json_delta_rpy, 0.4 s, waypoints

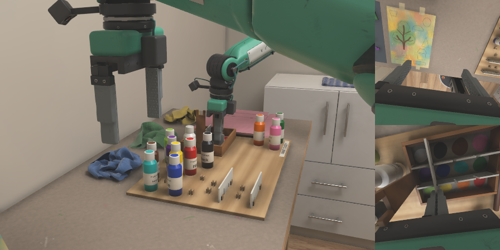R 569 -182 878, 5 -1 -100, 1 -100 1, 2. L 509 408 1099, 0 0 -100, 0 -100 0, 110. Base. Camera 264 827 1242, 35 -89 -30, -93 -37 -1

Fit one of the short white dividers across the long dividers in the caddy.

{"right": {"position": {"x": 0.8, "y": -0.5, "z": -11.1}, "rotation": {"roll": 0.0, "pitch": 2.5, "yaw": 0.1}, "grip": 0.00}, "left": {"position": {"x": 0.0, "y": -0.2, "z": 0.1}, "rotation": {"roll": 0.0, "pitch": -0.1, "yaw": 0.0}}, "base": {"forward": 0.1, "left": 0.2, "turn_left": 0.0}}
